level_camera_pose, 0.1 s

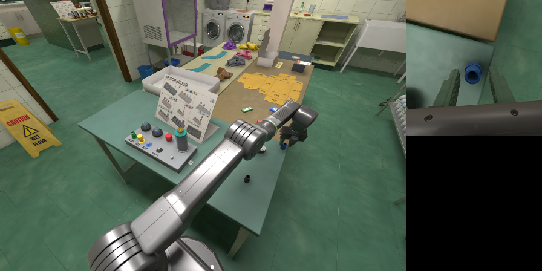R 444 654 587, 5 98 20, 98 0 -21, 39. Base. Head -52 45. Camera 696, 0 71 71, 100 0 0
R611663397505598520598500479039 B500500500 E500500

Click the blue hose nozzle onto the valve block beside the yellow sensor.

R611666397505598520598500479039
